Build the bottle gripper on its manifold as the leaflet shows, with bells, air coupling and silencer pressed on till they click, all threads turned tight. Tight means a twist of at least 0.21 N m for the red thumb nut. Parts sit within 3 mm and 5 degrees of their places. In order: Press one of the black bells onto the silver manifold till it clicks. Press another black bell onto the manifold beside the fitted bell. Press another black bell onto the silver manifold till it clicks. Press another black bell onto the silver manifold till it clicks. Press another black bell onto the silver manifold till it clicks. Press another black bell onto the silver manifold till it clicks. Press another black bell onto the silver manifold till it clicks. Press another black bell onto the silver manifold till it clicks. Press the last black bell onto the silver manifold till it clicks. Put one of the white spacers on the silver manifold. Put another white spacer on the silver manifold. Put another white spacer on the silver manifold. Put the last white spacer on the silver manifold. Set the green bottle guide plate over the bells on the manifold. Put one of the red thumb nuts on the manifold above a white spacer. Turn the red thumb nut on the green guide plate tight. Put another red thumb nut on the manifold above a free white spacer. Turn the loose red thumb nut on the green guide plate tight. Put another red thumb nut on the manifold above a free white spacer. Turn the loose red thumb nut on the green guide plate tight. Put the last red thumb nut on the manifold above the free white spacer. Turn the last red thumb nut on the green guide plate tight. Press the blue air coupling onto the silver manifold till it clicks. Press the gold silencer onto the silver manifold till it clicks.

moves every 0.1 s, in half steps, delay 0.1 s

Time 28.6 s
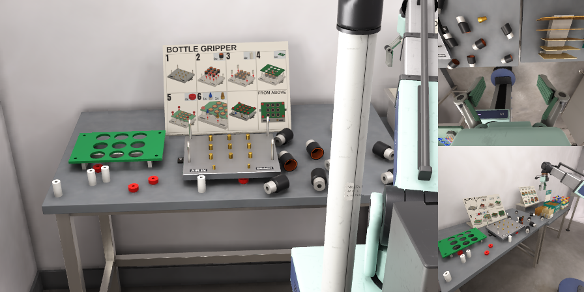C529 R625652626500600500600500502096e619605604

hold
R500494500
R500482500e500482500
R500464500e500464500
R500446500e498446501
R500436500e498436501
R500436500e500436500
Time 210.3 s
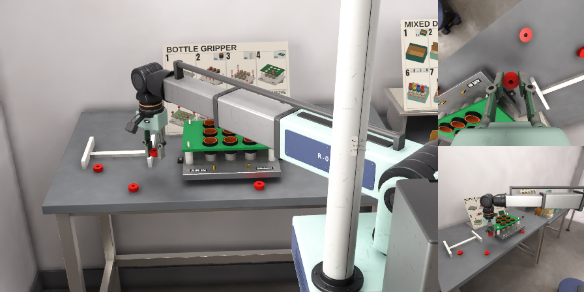C529 R451708620500600500409500542027e467652601

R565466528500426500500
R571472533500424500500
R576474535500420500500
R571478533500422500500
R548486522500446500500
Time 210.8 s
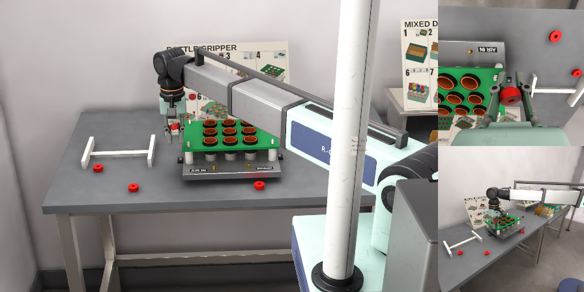C529 R466701626500600500401500487018e480645606

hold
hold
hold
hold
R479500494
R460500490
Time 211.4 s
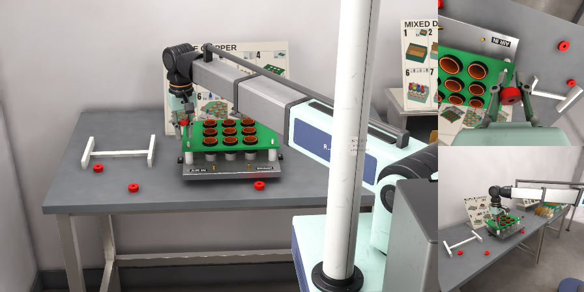C529 R470700628500600500405500470018e485643608

R442500485
R435502483
R437504483
R440510483
R448522487
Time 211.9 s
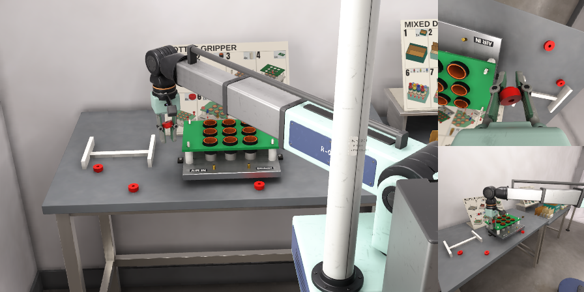C529 R458700625500600500405500470018e475643606

R457534490
R469552492
R479568494
R490582498
R494588500
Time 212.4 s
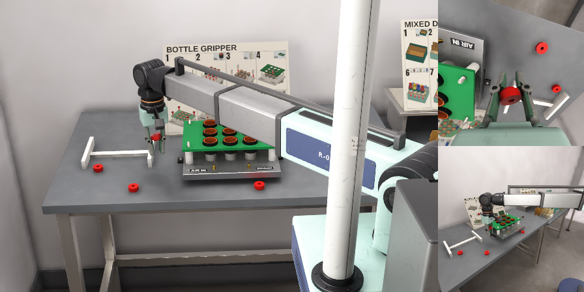C529 R450710623500600500405500470018e467651605

R499590498
R500584500
R502566499
R500546500500500500507
R500524500
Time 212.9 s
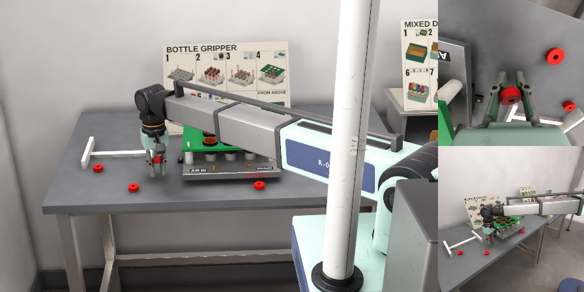C529 R450727623500600500405500470018e467667605

hold
hold
hold
hold
R500500500500500500506
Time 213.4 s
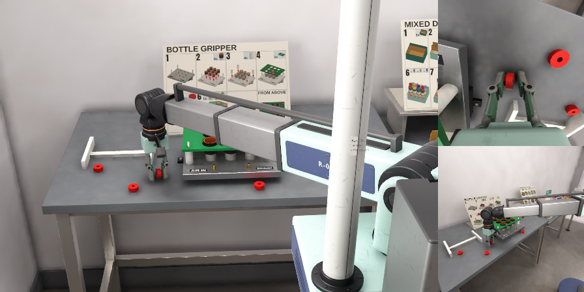C529 R450729623500600500405500470025e467669605

hold
hold
hold
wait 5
R501492502500514500504
R503484500500530500508
